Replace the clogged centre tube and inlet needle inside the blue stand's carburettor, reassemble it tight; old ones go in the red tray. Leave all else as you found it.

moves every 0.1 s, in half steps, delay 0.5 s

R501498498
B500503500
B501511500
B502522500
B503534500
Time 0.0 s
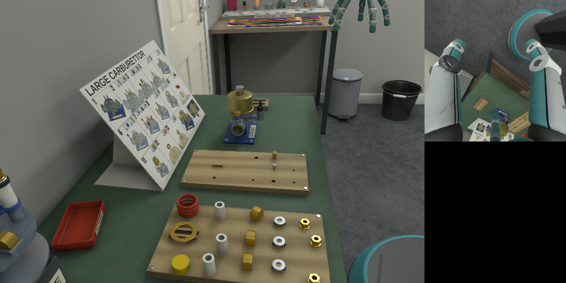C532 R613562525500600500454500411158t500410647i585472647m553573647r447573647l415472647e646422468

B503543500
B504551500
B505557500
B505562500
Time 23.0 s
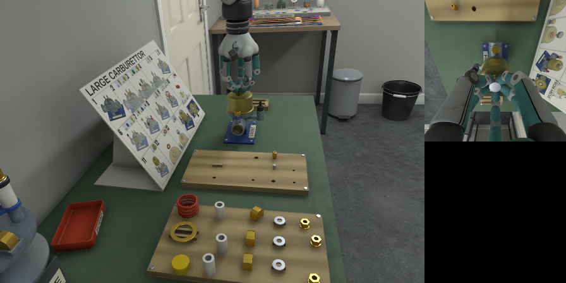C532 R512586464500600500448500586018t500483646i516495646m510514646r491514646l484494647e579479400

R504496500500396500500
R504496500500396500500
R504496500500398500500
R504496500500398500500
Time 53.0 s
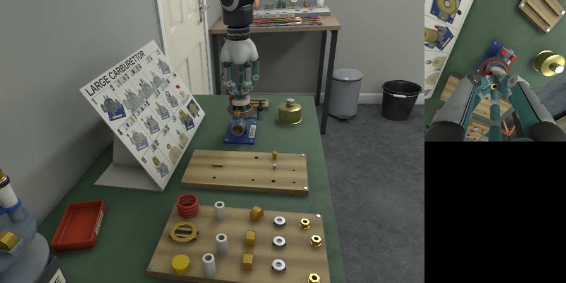C532 R513590464500600500586500448010t500486647i512496647m507510647r492510647l486495647e579481401

R503498499500476500500
R501498498500464500500
R501498498500454500500
R501498498500450500500
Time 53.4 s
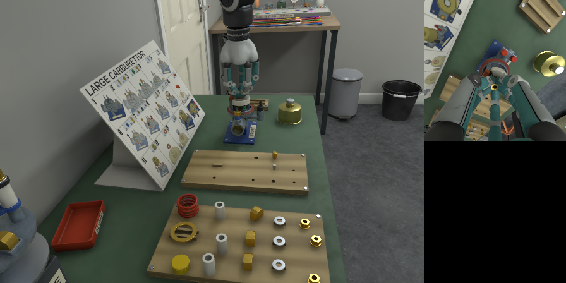C532 R513590464500600500586500449008t500487646i511497646m507509646r493510646l487496646e578481401

R501498498500450500500i482503489l517504490
R503498499500450500500
R503498499500454500500
R501498498500472500500
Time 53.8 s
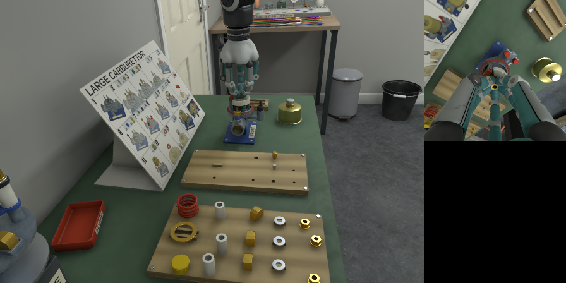C532 R513590464500600500594500465008t500487646i511497646m507509646r493510646l487496646e579481401

hold
hold
R503498499500478500500
R503498499500452500500
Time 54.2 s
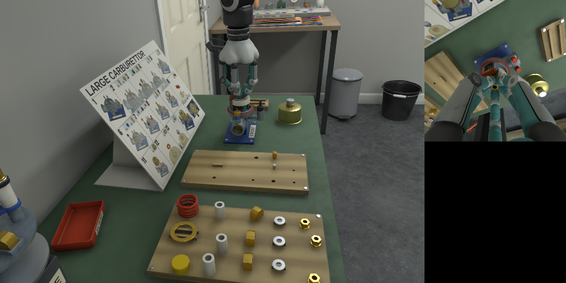C532 R513590464500600500600500502008t500487646i511497646m507509646r493509646l487496646e578481401

R501498498500428500500
R501498498500410500500i481502488
R504498498500402500500
R504498498500400500500
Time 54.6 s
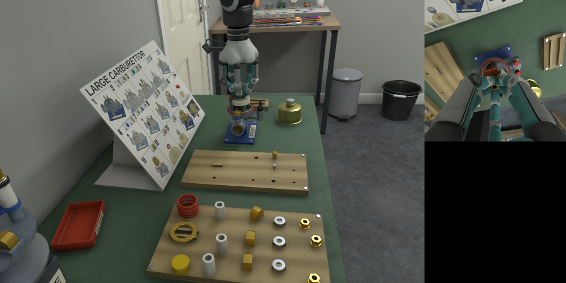C532 R513590464500600500599500515008t500487646i511497646m507509646r493510646l487496646e578481401

R504498498500400500500
R504498498500400500500
R504498498498400499500
R504498498498400499500
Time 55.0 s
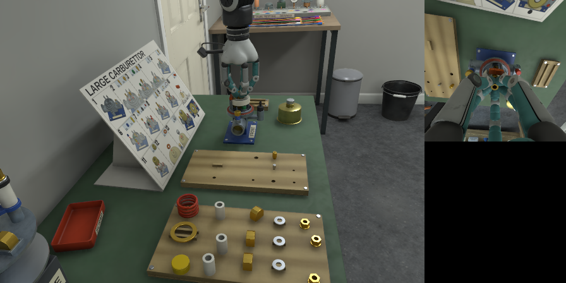C532 R513590464500600500579500562008t500487646i511497646m507509646r493510646l487496646e578481401

R504498498500400500500
R505498499500400500500
R505498499500400500500
R505498499500400500500
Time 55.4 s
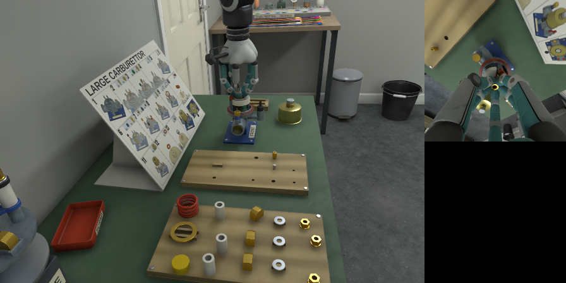C532 R512590464500600500514500599008t500487646i511496646m507509646r493510646l487496646e578481401

R505498499500400500500
R504498500500400500500
R504498500500400500500i481501489m488487489l517504489
R504498500500400500500
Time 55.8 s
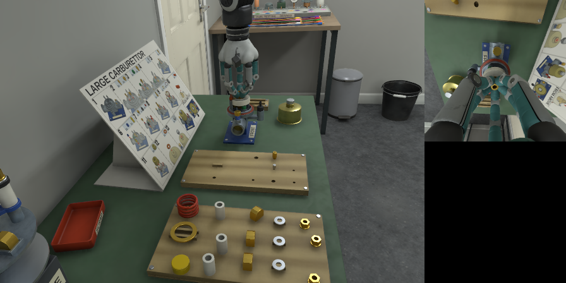C532 R512590464500600500442500581008t500487646i511497646m507509646r493510646l487496646e578481401

R504498500501400498500
R504498500500400500500
R504498500500400500500
R503498502500400500500
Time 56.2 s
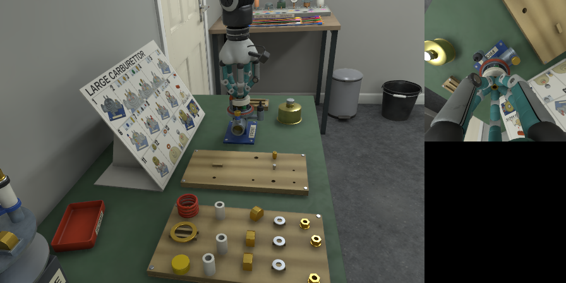C532 R512590464500600500402500519008t500487646i511496646m507509646r493510646l487496646e578481401

R503498502500400500500
R503496502502400501500
R503496502502400501500
R502498501500400500500
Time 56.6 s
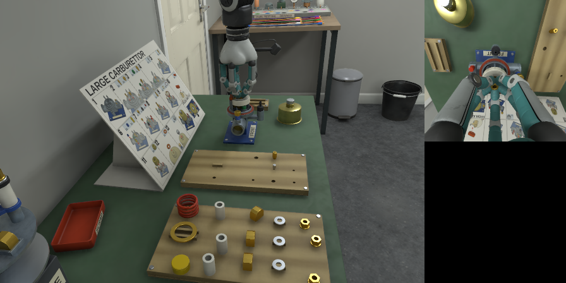C532 R512590463500600500416500446008t500487646i511496646m507509646r492510646l487496646e578481401

R502498501500400500500
R502496501500408500500
R502498501500442500500
hold
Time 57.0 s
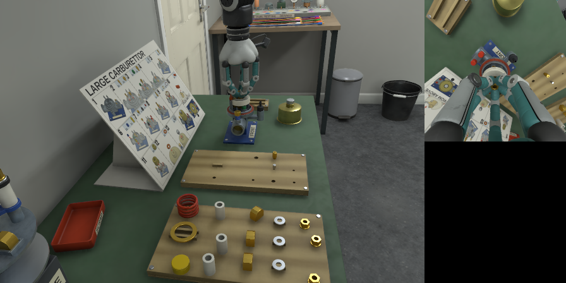C532 R513590463500600500477500403008t500487646i511496646m507509646r492510646l487496646e579481401

hold
R502498501499500502500
Rm489486489r512487490l518503489
hold
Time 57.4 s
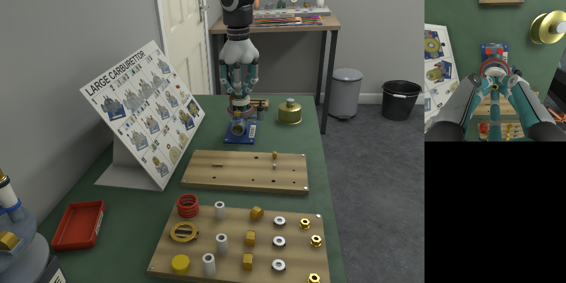C532 R513590464500600500548500413008t500487646i511496646m507509646r492510646l487496646e578481401

Rt500510495i486501492m492490492r509490493l514503492
R502496501500502500500t500503499i495500498m497496498r503496498l505501498
R503494499500504500500t500499500i501500500m500501500r500500499l499500500
R503496499502506501500
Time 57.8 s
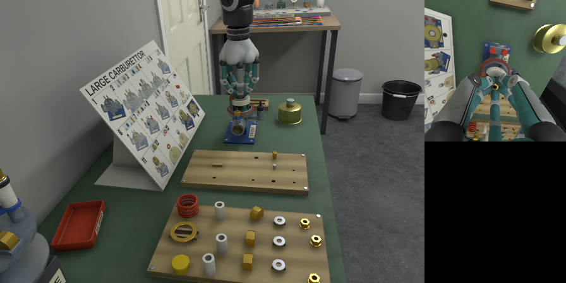C532 R513590464500600500556500417008t500487646i511496646m507509646r492510646l487496646e579481401

R502496501502508501500t500499499i500500499m500500499r500500499l500500499
R501496498500514500500i500499499m500500499r500500499l500500499
R501498498500524500500t500497499i503499499m501502499r498502499l498499499
R503498499500542500500t500497500i504498500m502503500r498503500l496498500
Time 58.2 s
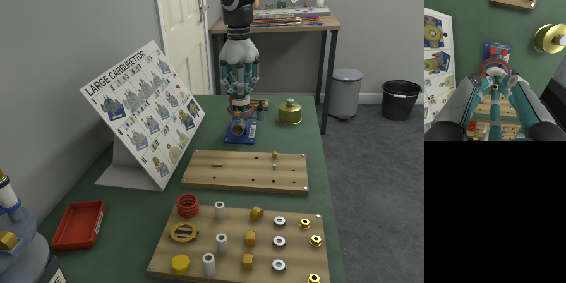C532 R513590464500600499556500417009t500487647i512496647m507509647r492510647l487496646e579481401

R503498499500560500500i503499500m502503499r498502500l497499500
R503498499500580500500i503499500m502503500r499502500l499499500
R501498498500596500500r499501500l501500500
R501498498500602500500l500500501
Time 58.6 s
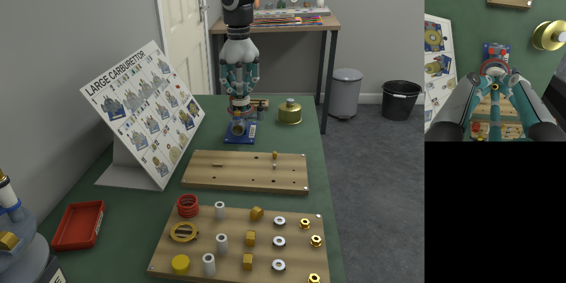C532 R513590464500600500550500413013t500485646i513496647m508511647r491512647l485496646e579480401

R503498499500602500500i501500501
R503498499500602500500t500499500
R502498501500602500500
R502498501500602500500
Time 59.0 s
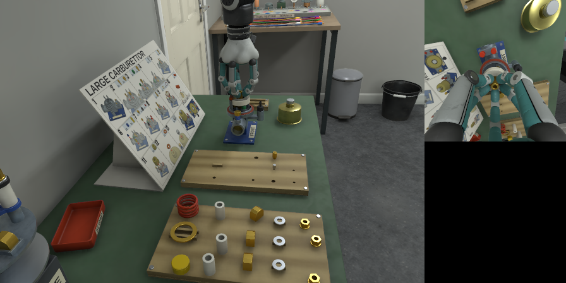C532 R513590464500600500508500400019t500482646i517494646m510514646r489514646l482494646e579480401

R503498499500602500500
R503498499500602500500
R501498498500602500500
R501498498500602500500
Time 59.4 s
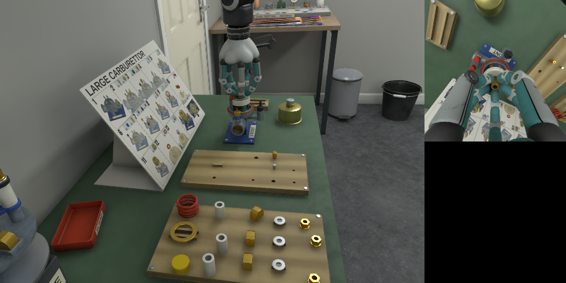C532 R513590464500600500435500424021t500482646i518494647m511515646r489515646l482494647e579480401

R503498499500602500500
R502498501500602500500
R502498501500604500500
R503500499502604501500
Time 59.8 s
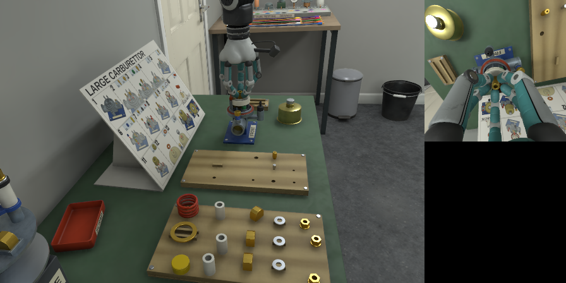C532 R513590464500600500400500491021t500481646i518494647m511515646r489515646l482494647e579480401

R503498499502602501500
R501498498499602502500
R501498498499602502500
R503498499500602500500
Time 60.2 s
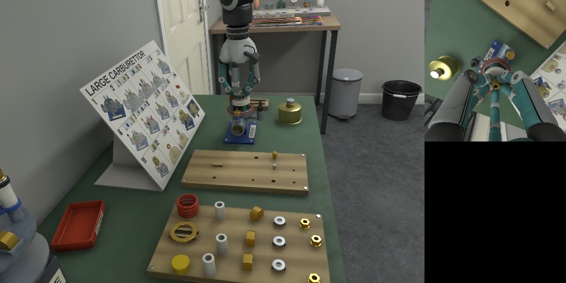C532 R513590464501600500423501564021t500481646i518494647m511515646r489515646l482494647e578481401

R503498499500602500500
R503498499500602500500
R503498499500602500500
R502498501500602500500
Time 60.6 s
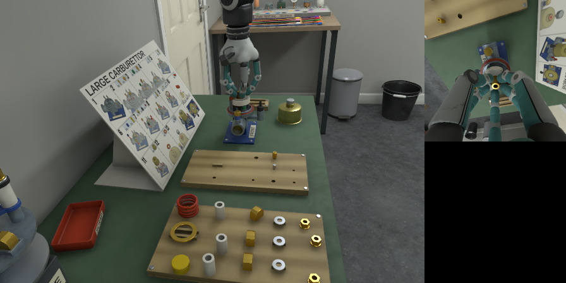C532 R513590464500600500491500600021t500481646i518494647m511515646r489515646l482494647e579481401

R500498500500602500500
R501498498500602500500
R503498499500602500500
R503498499500602500500
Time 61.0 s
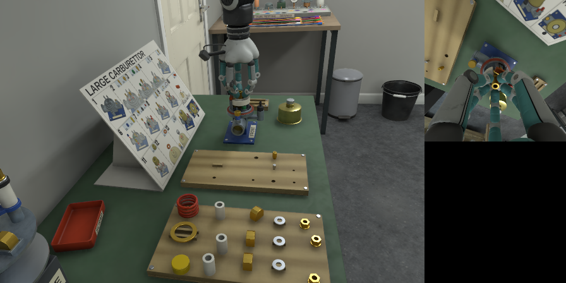C532 R513590464500600500563500577021t500481646i518494647m511515646r489515646l482494647e579481401

R503498499500596500500
R501498498500560500500
hold
hold
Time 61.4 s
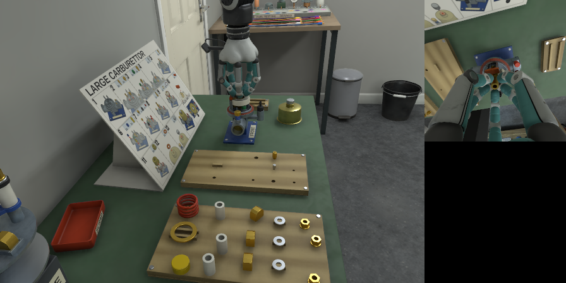C532 R513590464500600499599500511021t500481646i518494647m511515646r489515646l482494647e579481401

hold
R503500499501498498500t500503501i496501500m498498501r502498501l504501500
R503502499501496498500t500504501i494502500m497497501r503497501l505502500
R503500499500494500500t500505500m497496500r503496500l505502500
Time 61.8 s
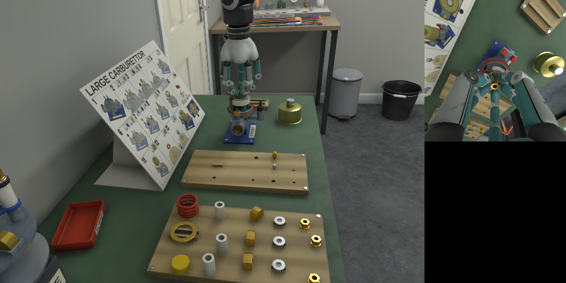C532 R513590464500600499586500449021t500481646i518494647m511515646r489515646l482494647e579480401

R503498499502494501500t500506499i494502499m496495499r504495499l506502499
R503498499502486501500t500501499i494502499m497495499r504495499l506502499
R503498499500474500500i499500499r501499499l501500499
R503500499498458499500t500506497i492502495m496494496r504494496l508503495
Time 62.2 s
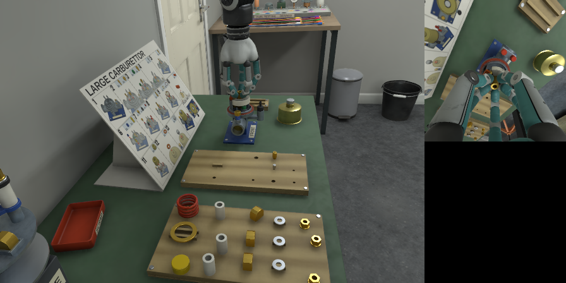C532 R513590464500600500586499449019t500482647i517495647m510514647r489514647l483495647e579481401

R502500501500440500500t500512494i485504490m492489491r508489491l515506490
R502498501499420502500t500515492i481506487m490485488r511486488l519508487
R503498499499406502500
R503498499500400500500i482504489
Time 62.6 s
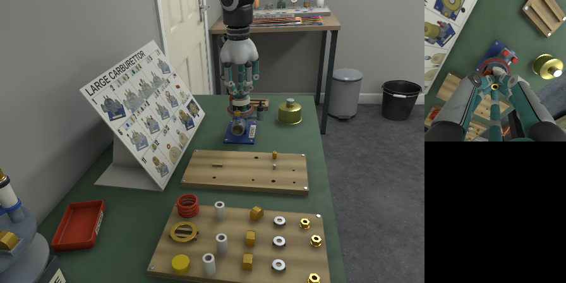C532 R513590464500600501590500457012t500485647i513496648m508511647r492511648l487496648e579480401

R503496499500398500500r511487490
R503496499500398500500l517509489
R503496499500398500500
R503496499500396500500
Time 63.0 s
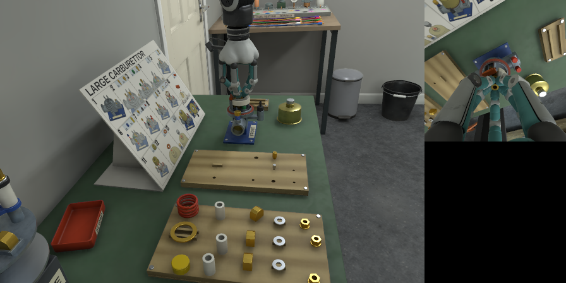C532 R513590464500600500600500507009t500487646i512497646m506510646r493509646l488495646e578481401

R503496499500396500500
R503496499500398500500
R503496499500398500500i481503488m491484488
R503496499500398500500
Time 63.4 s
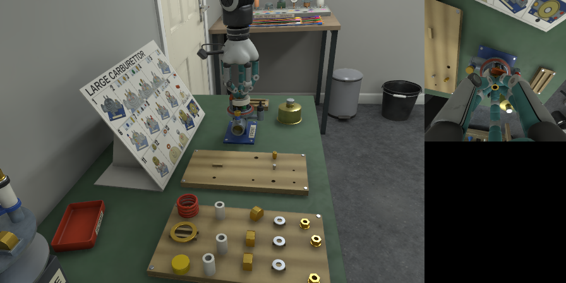C532 R513590464500600500567500575009t500487646i512497646m507510646r493509646l488495646e578481401

R503496499500398500500
R503496499500398500500
R503496499500396500500
R503496499500396500500
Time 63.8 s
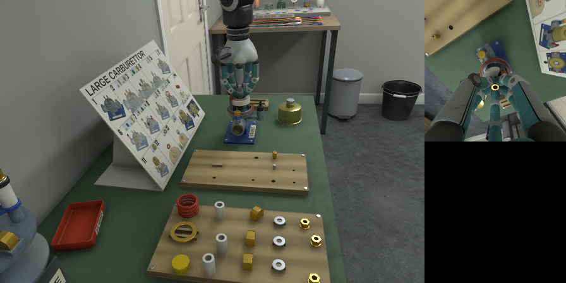C532 R513590464500600500495500600009t500487646i512497646m507511646r493510646l488496646e578481401

R503496499500398500500
R503496499500398500500t500512493m491483488l516509489
R503498499500398500500
R503498499500398500500
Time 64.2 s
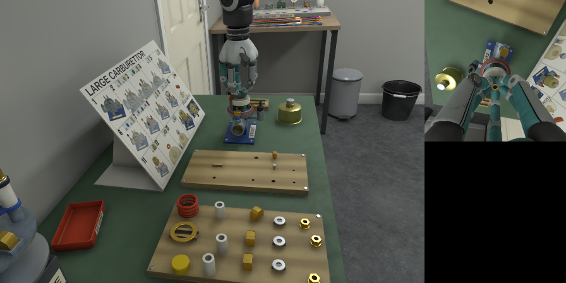C532 R513590464500600500426500567009t500487646i512497646m507511646r493510646l488496646e579481401

R503496499500398500500
R503496499500398500500m490484488r509485489
R504496500500396500500
R504496500500396500500
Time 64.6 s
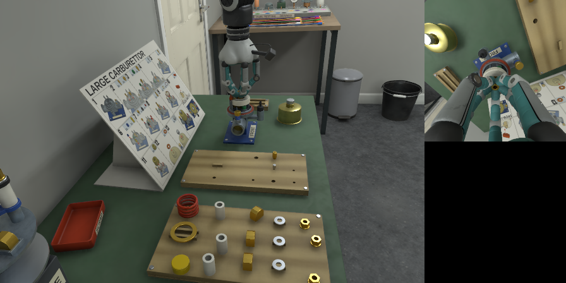C532 R513590464500600500400500495009t500487646i512497646m507510646r493510646l488496646e579481401

R503496499500398500500m489484488l517506489
R503496499500398500500
R503496499500398500500
R503496499502398501500
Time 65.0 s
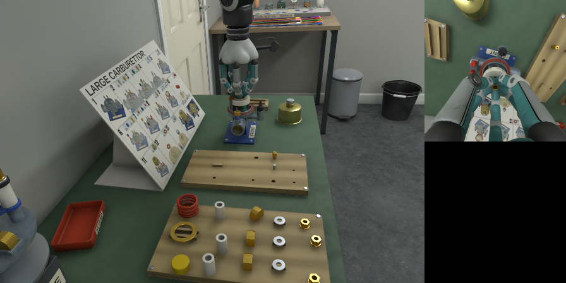C532 R513590464500600500432500426009t500487646i511496646m508510646r494511646l488498646e578481401

R504496500500404500500
R504496500500440500500
Ri482505489
hold
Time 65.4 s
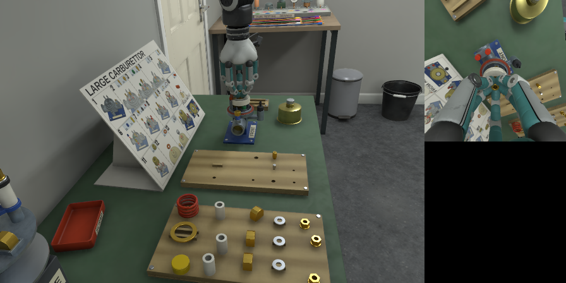C532 R513590464500600500504500400009t500487646i511496646m507510646r493511646l488497646e578481401

Rr508484490
Rt500509495i486504492m492488491r506488492l513505492
Rt500503499i495501498m497496498r502496498l505502498
R503496499500504500500t500499500i501500500m501500500r500501500l500500499
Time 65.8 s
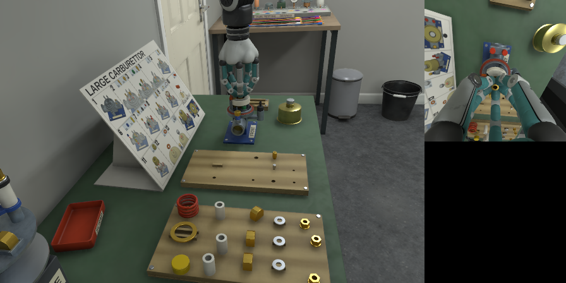C532 R513590464500600500556500417009t500487646i511496646m507510646r493510646l488497647e578481401

R503496499500508500500m501501500l500500499
R503496499500508500500t500500499i501500499l500500499
R503498499500514500500t500500499m500501499r500500499l500500499
R503498499500526500500t500497499i503499499m502502499r498502499l498499499
R503498499500542500500t500496500m502503500r497503499l497499500
R502498501500560500500t500497500i503499500l497499500
R502498501500580500500i503499500
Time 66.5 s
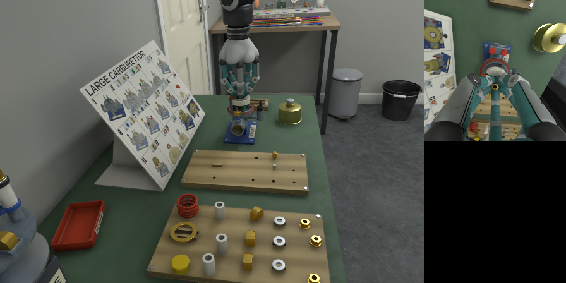C532 R513590464500600500554500416013t500485647i513495647m508511647r492512647l486496647e579480401

R501498498500594500500i502500501r499501501l499499500
R501498498500602500500m501501500
R501498498500602500500
R503498499500602500500
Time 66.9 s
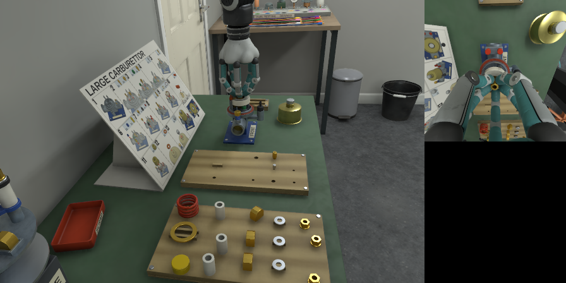C532 R513590464500600500536500407017t500482646i515495646m509513646r491513646l484496646e579480401

R503498499502602501500
R502498501502602501500
R501498498500602500500
R503498499500602500500
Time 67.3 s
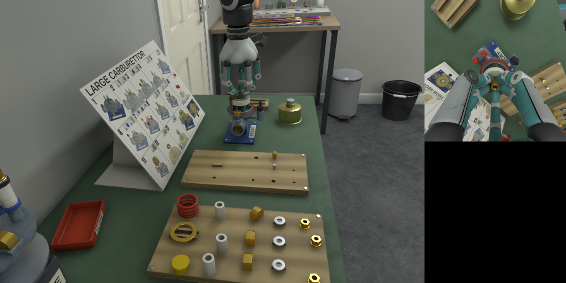C532 R513590464500600500469500405021t500481646i518494647m510514646r489515646l482495647e578481401

R503498499500602500500
R503498499499604502500
R503498499499604502500
R503498499500602500500
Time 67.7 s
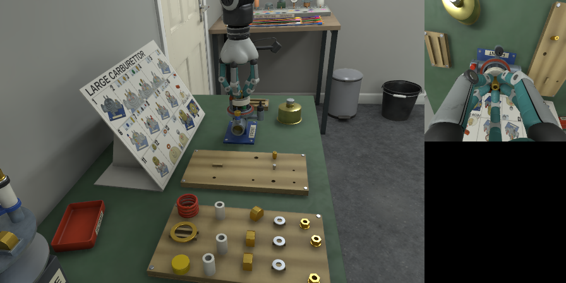C532 R513590464500600501411500454022t500481646i518494647m511515646r489516647l482494647e579480401

R500498500500602500500
R500498500500602500500
R503498499500602500500
R503498499500602500500
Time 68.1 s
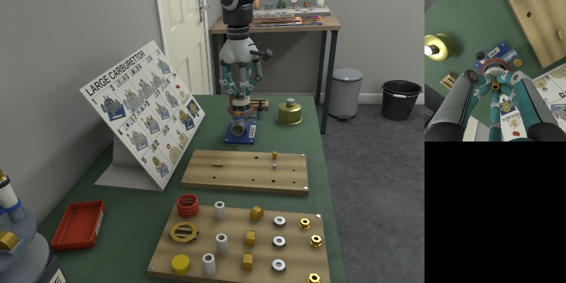C532 R513590464500600500405500530022t500481646i518494647m511515646r489516647l482494647e579480401

R503498499500602500500
R503498499500602500500
R503498499500602500500
R501498498500602500500
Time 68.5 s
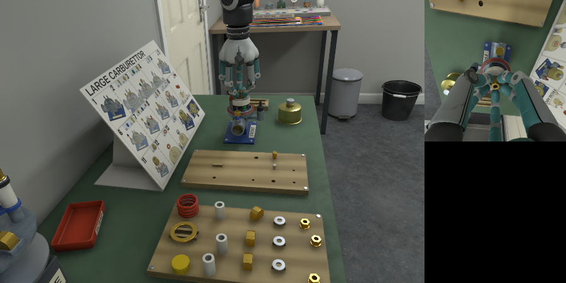C532 R513590464500600500453500588022t500481646i518494647m511515646r489516647l482494647e579481401

R501498498502602501500
R502498501502602501500
R503498499500604500500
R503498499500604500500
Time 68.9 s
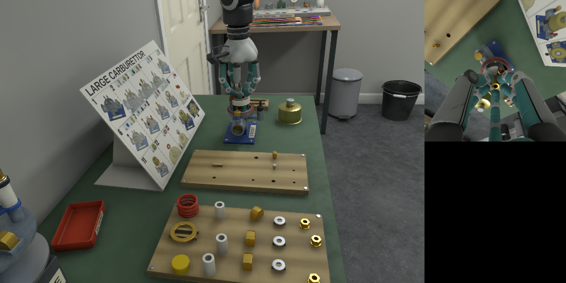C532 R513590464500600500529500596022t500481646i518494647m511515646r489516647l482494647e579481401

R501498498500602500500
R501498498500602500500
R503498499500594500500
R503498499500558500500
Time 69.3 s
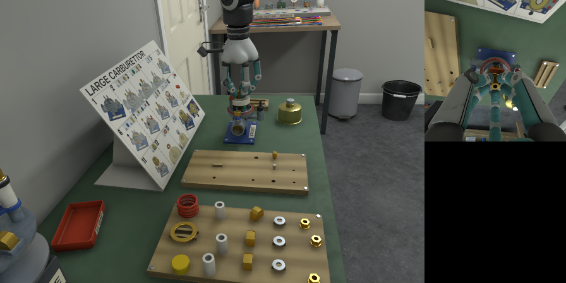C532 R513590464500600500588500548022t500481646i518494647m511515646r489516647l482494647e579480401

R503498499500520500500
hold
R502498501502500501500
hold
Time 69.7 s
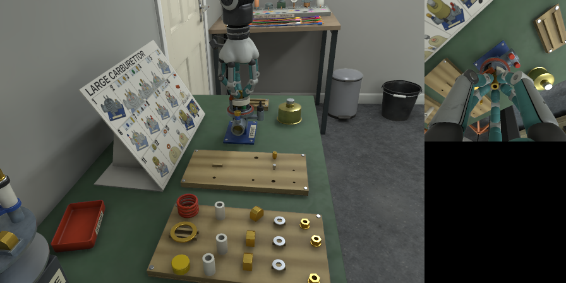C532 R513590464500600500596500472022t500481646i518494647m511515646r489516647l482494647e579481401

R501498498500500500500
Rt500501500i498500500m499499500r501498500l502500500
R501500498500498500500t500504500i495502500m497497500r503496500l505501500
R503502499500496500500i495502500r503496500
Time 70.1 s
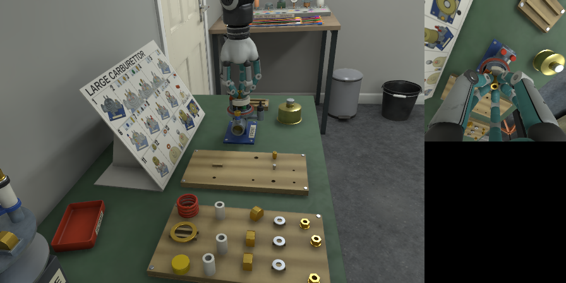C532 R513590464500600500585500448022t500481646i518494647m511515646r489516647l482494647e579480401

R503500499500494500500t500504501i494502500m497496501r503496500l505502500
R503498499500492500500t500504501i494502500m498496501r503495500l505502500
R503498499500486500500t500505500i499500499m497496500r501499500l500500499
R503500499500476500500t500500499m496494499l500500499
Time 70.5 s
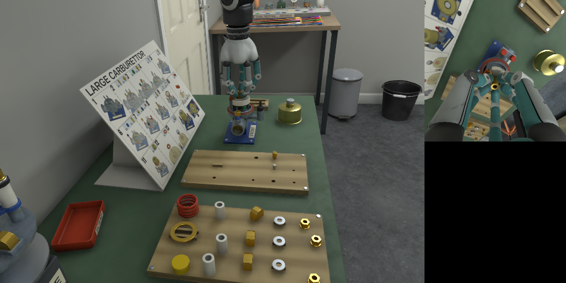C532 R513590464500600500585500448021t500481646i517494647m511515646r489515647l482494647e579480401

R503500499500458500500t500505497i491502495m496494496r505494496l508503496
R501498498500440500500t500510494i484505492m493489492r509488492l515505493
R501498498500420500500t500514493i481506490m491486489r512485489l519507490
R501498498500406500500t500511494i484504491m493489491r509488491l515505491
